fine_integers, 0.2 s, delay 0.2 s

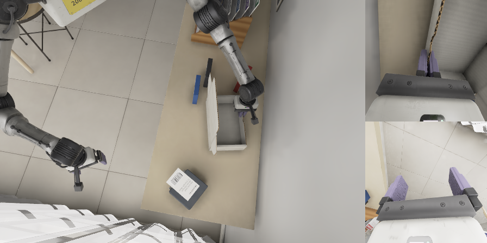R 420 -379 931, 13 5 -99, -37 -92 -10, 94. L 648 256 832, 13 -12 -98, -65 -76 0, 3. Camera 759 -246 1891, -23 24 -94, 67 74 3
41954,-37889,93120,-30014,5864,-1812,9400,64836,25624,83227,28776,-10643,2500,267

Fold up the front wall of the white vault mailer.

41960,-37888,93119,-30018,5838,-1811,9400,64384,25833,84409,29644,-8465,2573,27
